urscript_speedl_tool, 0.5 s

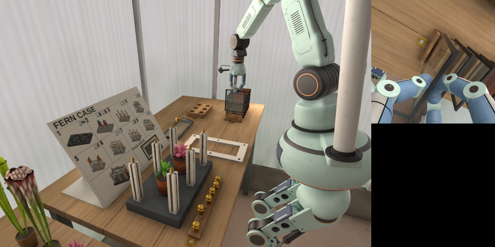R 265 328 1126, 0 100 0, 41 -1 91, 0, tips 0 -10 146, 6 4 145, -5 4 146. Base. Camera 504, -1 42 91, 100 2 0

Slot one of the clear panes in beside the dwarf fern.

speedl(in_tool([0.001, -0.002, -0.023, 0.00, 0.00, -0.02]), a=5)
rq_move(224)
set_thumb([0.000, 0.000, 0.000])
set_index([0.004, -0.002, 0.001])
set_middle([-0.002, 0.000, 0.000])
set_base([0.000, 0.000, 0.000])
